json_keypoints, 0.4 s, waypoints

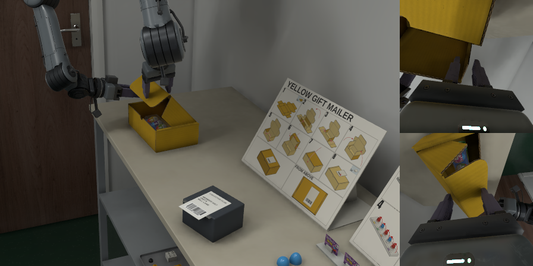R 174 -38 185, 10 42 -90, -99 -1 -12, 66. L 146 104 130, 97 5 -23, -6 100 -5, 31. Base. Camera -409 -1643 863, 38 82 -44, 91 -40 4
{"right": {"points": [161.8, -88.2, 292.8, 216.9, -37.5, 189.6, 131.3, -38.1, 179.6]}, "left": {"points": [29.2, 98.7, 157.6, 144.3, 129.7, 128.4, 147.3, 78.9, 131.0]}, "base": [0.0, 0.0, 0.000]}

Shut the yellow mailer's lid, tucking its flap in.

{"right": {"points": [140.9, -87.5, 276.1, 208.6, -36.4, 182.1, 130.5, -36.9, 160.5]}, "left": {"points": [15.7, 141.2, 185.1, 128.8, 169.0, 145.1, 126.6, 114.5, 138.6]}}
